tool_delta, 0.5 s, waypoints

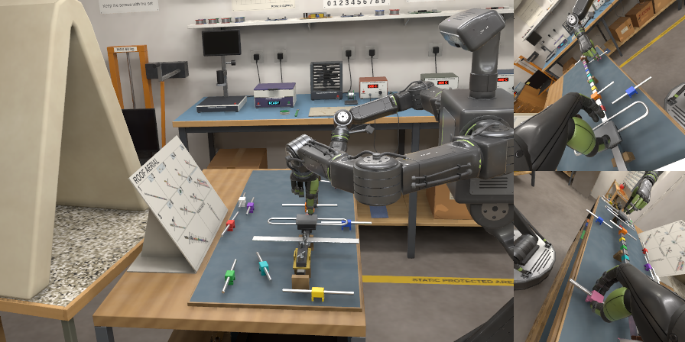R 259 644 1804, 0 100 -1, -40 0 -92, 14, tips 15 33 124, 23 63 125, 6 62 125, -10 41 57, -21 40 52. L 119 566 1386, 0 100 2, -13 2 -99, 32, tips 15 -23 124, 23 -70 125, 6 -70 125, -10 -40 66, -21 -39 60. Base. Camera 683, -2 31 95, 100 5 0

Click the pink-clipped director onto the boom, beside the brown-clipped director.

R483502447500500491486t503525490i498486495m499487494r500502499l500501499 L512636498498501502500t500500500i500500500m500500500r500500500l501500500 B500500500
